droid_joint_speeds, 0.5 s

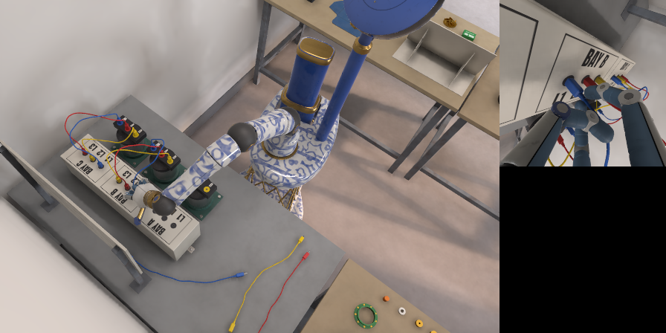R joints 15 50 -12 68 -43 65 103, 549 -392 178, -21 -70 -68, -19 -65 73, 20, tips 0 28 99, 13 4 141, -12 4 141. Torso joints 512. Base. Camera 963 143 1488, -47 -13 -87, -41 91 8

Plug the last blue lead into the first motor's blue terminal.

[0.00, 0.00, 0.00, 0.00, 0.00, 0.00, 0.00, 0.78, 0.000, 0.002, 0.003, 0.006, 0.010, 0.009, -0.009, 0.011, 0.009, 0.000, 0.000, 0.000, 0.000]
